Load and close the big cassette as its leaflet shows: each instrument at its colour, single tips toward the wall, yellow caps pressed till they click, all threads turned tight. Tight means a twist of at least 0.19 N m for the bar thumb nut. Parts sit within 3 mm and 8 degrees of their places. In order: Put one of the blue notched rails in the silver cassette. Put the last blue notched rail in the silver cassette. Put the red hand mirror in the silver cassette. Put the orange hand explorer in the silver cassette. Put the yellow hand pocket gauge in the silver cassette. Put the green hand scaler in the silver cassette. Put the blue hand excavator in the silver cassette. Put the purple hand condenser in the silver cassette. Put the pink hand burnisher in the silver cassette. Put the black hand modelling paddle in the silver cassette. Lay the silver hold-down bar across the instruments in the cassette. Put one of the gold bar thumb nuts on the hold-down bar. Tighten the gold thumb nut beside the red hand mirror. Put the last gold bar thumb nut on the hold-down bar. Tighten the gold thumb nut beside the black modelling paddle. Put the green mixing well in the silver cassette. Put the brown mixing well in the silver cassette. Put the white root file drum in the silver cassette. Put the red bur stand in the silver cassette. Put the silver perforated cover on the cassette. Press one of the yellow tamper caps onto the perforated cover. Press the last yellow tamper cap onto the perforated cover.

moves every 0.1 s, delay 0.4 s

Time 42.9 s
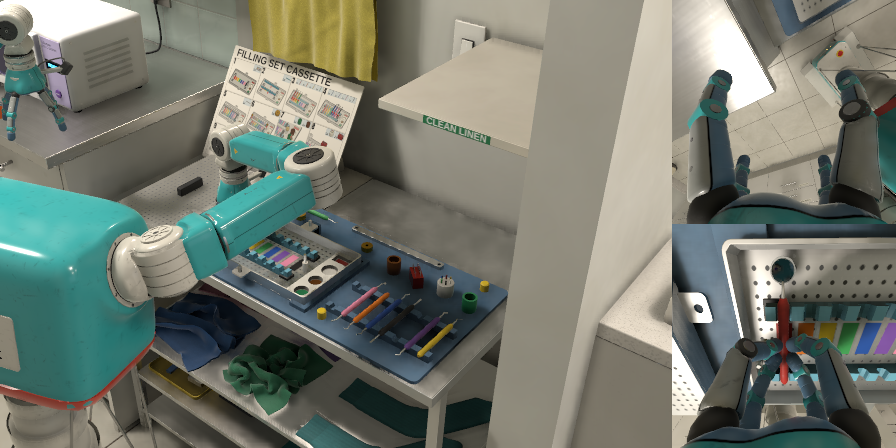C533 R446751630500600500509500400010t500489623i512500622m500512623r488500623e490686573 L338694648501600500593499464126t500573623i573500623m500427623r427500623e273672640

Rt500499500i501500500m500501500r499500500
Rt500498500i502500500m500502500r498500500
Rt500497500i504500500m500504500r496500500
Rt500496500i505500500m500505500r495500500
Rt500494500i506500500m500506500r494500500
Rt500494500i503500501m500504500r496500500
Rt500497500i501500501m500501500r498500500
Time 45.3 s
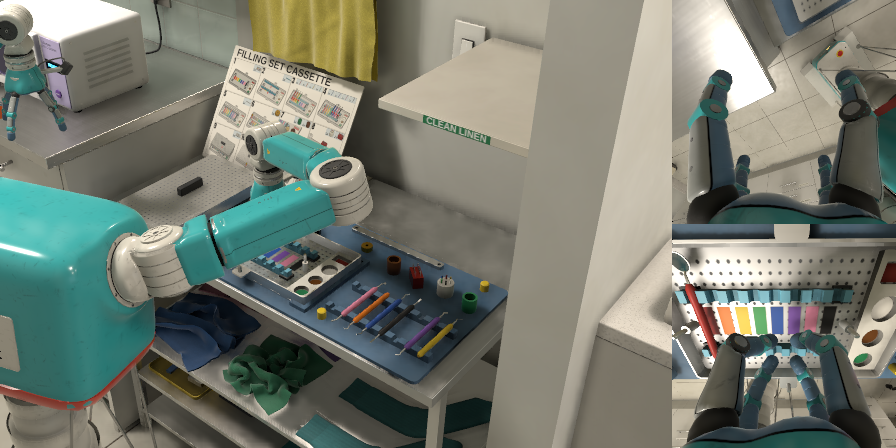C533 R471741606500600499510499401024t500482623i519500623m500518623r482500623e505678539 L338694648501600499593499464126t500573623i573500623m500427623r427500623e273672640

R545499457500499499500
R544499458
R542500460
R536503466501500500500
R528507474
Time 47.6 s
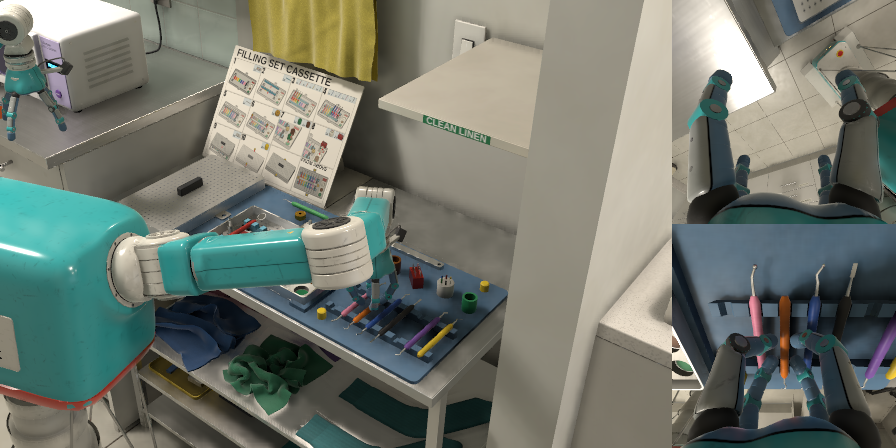C533 R518750563501600500510499401024t500482623i519500623m500518623r482500623e501673496 L338694648501600500593499464126t500573623i573500623m500427623r427500623e273672640

hold
Rt500504500i495500500m500495500r505500500
hold
Rt500504500i494500500m500495500r505500500
Rt500504501i494500500m500495500r505500500
Rt500504501i499500500m500499500r501500500
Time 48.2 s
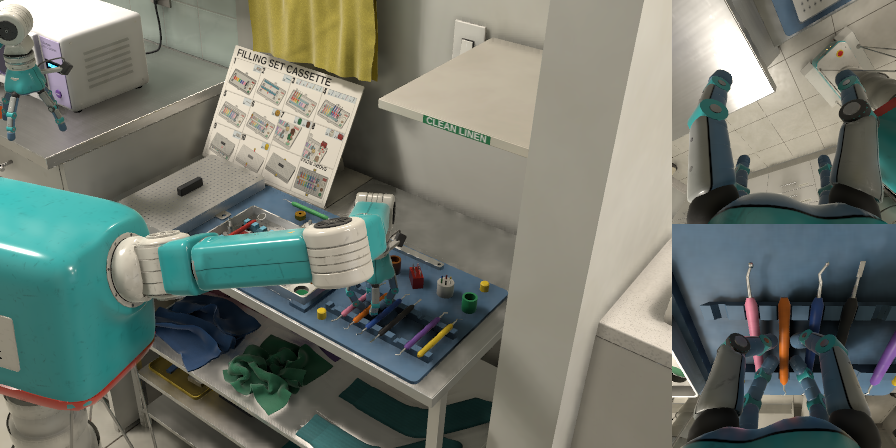C533 R518752563501600500510500401022t500482623i518500623m500518623r483500623e501673497 L338694648501600500593499464126t500573623i573500623m500427623r427500623e273672640

R499499500t500502499i495500498m500496498r504500498
Rt500505496i489500494m500490494r510500494
Rm500490495r510500495
R500495500m500492496r508500496
R500488500t500504498i490500495m500491496r510500496
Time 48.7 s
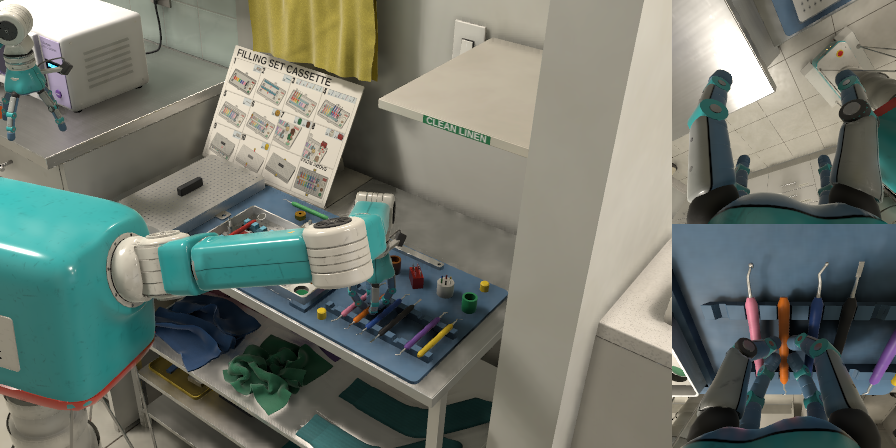C533 R518751563501600500510500401014t500487624i514500624m500514624r486500624e501673497 L338694648501600500593499464126t500573623i573500623m500427623r427500623e273672640

R496480503500494500500t500505498i489500494m500489495r511500495
R489474508500484500500t500505497i488500493m500488494r512500493
R480476517500473500500t500506497i486500493m500487493r514500493
R470483527499464500500t500507496i485500492m500486492r515500492
R466491532499458500500t500508496i484500491m500484491r516500491
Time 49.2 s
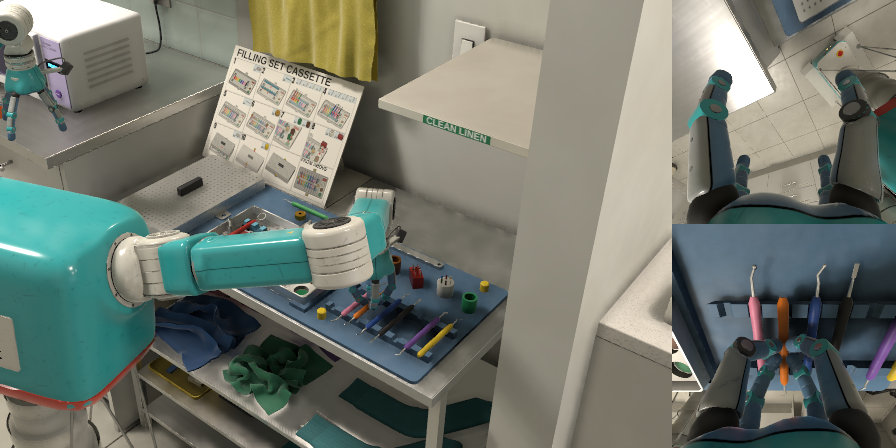C533 R518747564501600500514500401010t500488622i512500623m500512623r488500623e501673496 L338694648501600500593499464126t500573623i573500623m500427623r427500623e273672640

R465496532500455500500
R466498530500455500500e508504531
R467499528500455500500e506502533
R469498528501455501500
R470499527500455501500
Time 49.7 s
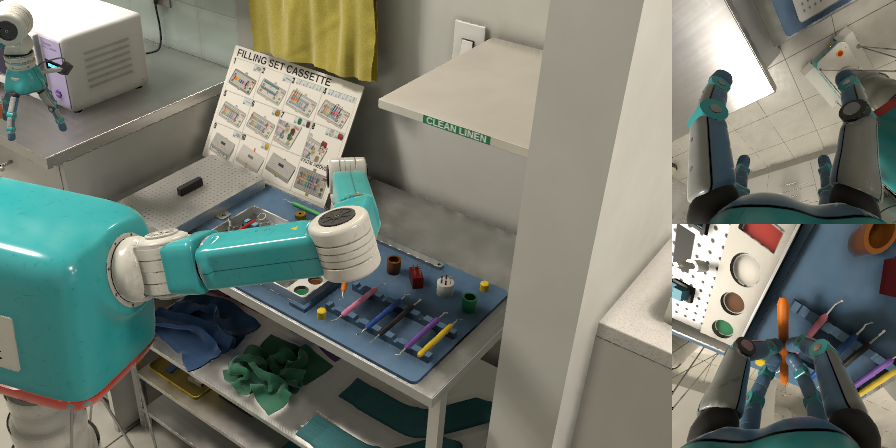C533 R502740579501600499573499432010t500489622i512500623m500512623r488500623e505675507 L338694648501600500593499464126t500573623i573500623m500427623r427500623e273672640

R470499527500455500500
R470499528501454500500
R470499528501455501500e497503537
R470498528500455500500
R468498529500454500500
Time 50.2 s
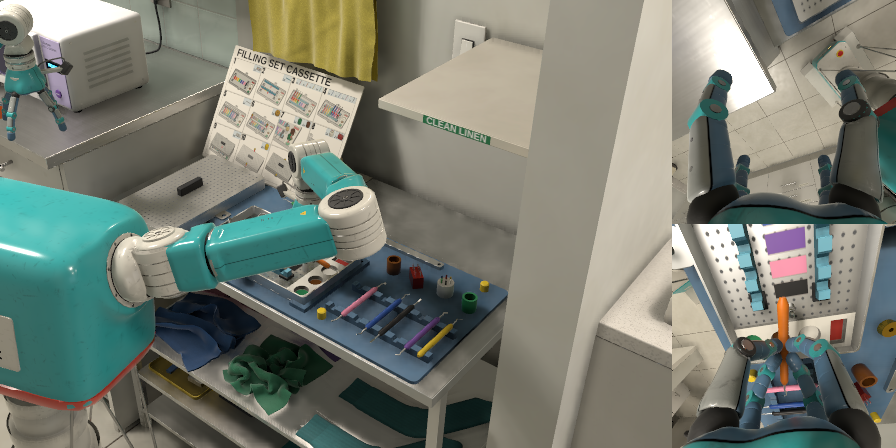C533 R485740594501600499599499512010t500489622i512500623m500512623r488500623e507677526 L338694648501600500593499464126t500573623i573500623m500427623r427500623e273672640

R467499530501454500500
R466499530501456500500
R465500532500457500500e483504543
R467503530500462500500
R471508526501469500500
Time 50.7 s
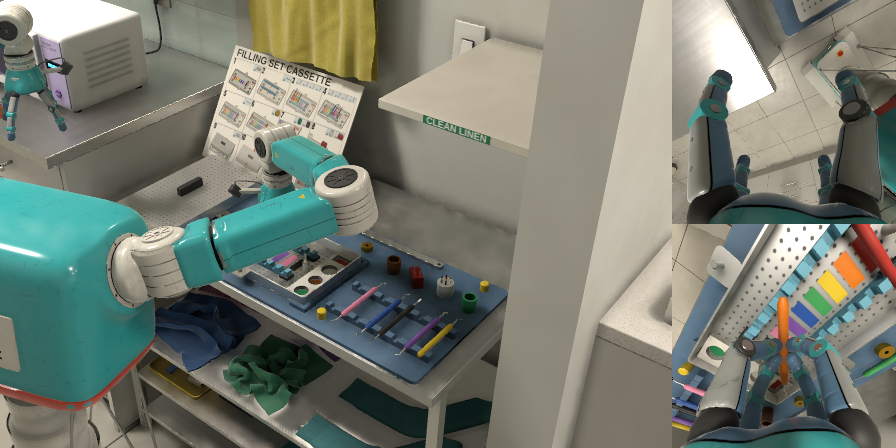C533 R467740611501600500555500583010t500489622i512500623m500512623r488500623e503680548 L338694648500600500593499464126t500573623i573500623m500427623r427500623e273672640

R480511518501478500500
R490512508500488500500
R497509502500495500500
R500504499
R500500499
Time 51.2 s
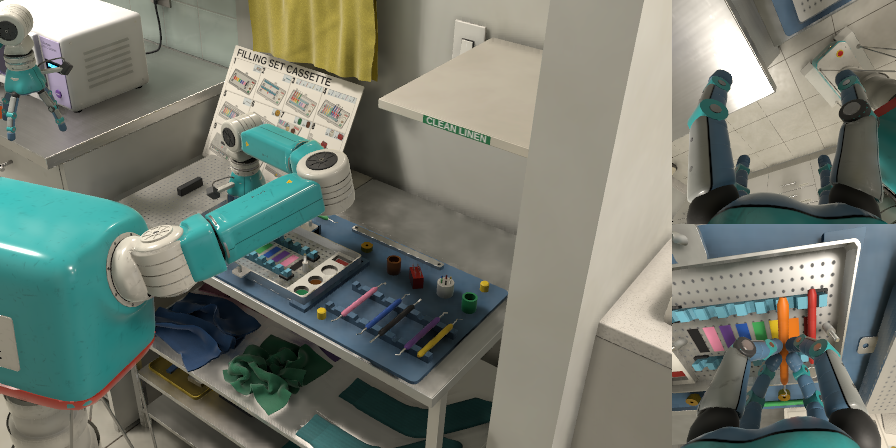C533 R451744625501600500494500600010t500489622i512500623m500512623r488500623e494684567 L338694648501600499593499464126t500573623i573500623m500427623r427500623e273672640

hold
hold
R499502499500501501500
R499506499500502501500
R500507499
R500506499
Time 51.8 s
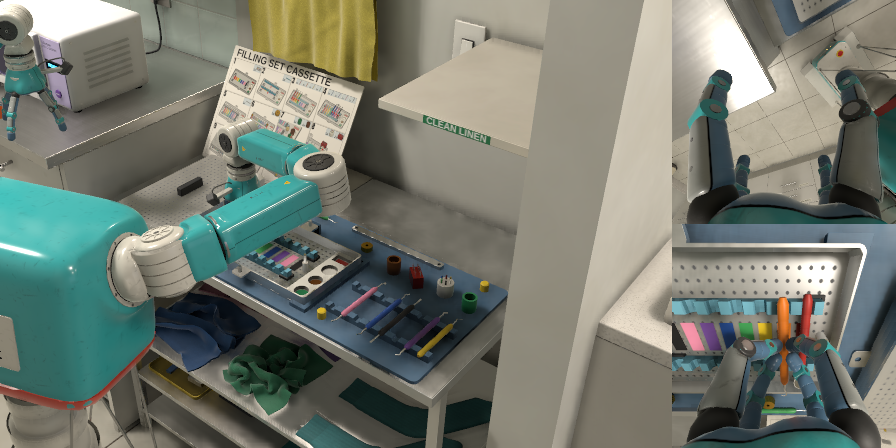C533 R451747626501600500490500599010t500489622i512500623m500512623r488500623e494686568 L338694648501600500593499464126t500573623i573500623m500427623r427500623e273672640

R500505499
R500503500
R500501500
hold
hold
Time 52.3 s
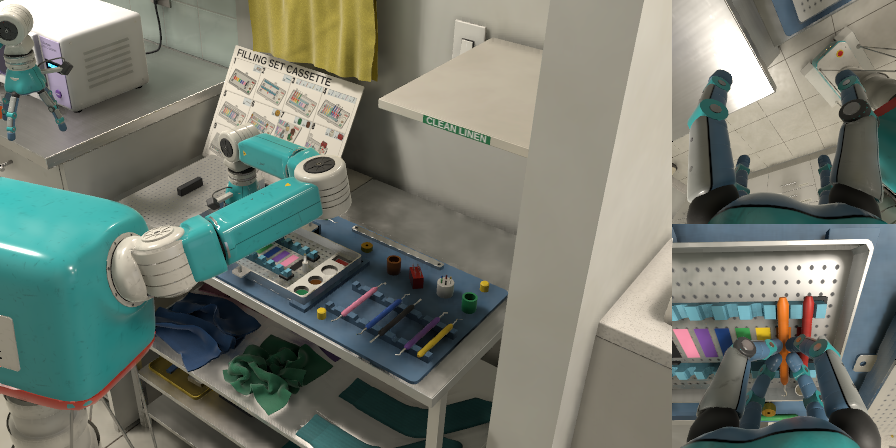C533 R450750626500600500492500600010t500489622i512500623m500512623r488500623e494688568 L338694648501600500593499464126t500573623i573500623m500427623r427500623e273672640

hold
hold
R500499498
hold
hold
hold
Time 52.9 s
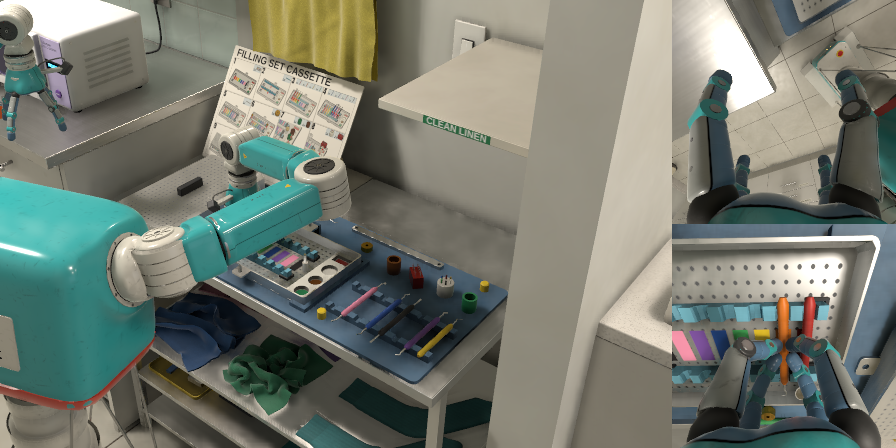C533 R450751626500600500491500600010t500489622i512500623m500512623r488500623e494688568 L338694648501600500593499464126t500573623i573500623m500427623r427500623e273672640

Rt500507496i486500492m500486492r514500492
Rt500501499i494500496m500494496r506500496
Rt500495501i503500499m500503499r497500499
Rt500493501i507500500m500506500r494500500
Rt500493502i507500501m500507501r493500501
Rt500496501i506500501
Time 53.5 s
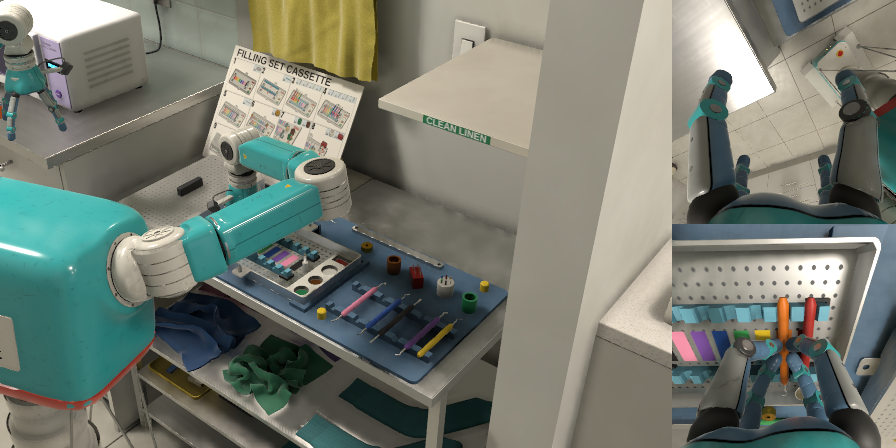C533 R450751626500600500492500600010t500489622i512500623m500512623r488500623e494688568 L338694648501600500593499464126t500573623i573500623m500427623r427500623e273672640

Ri502500500m500502500r498500500
hold
Rt500501500
hold
R499495499
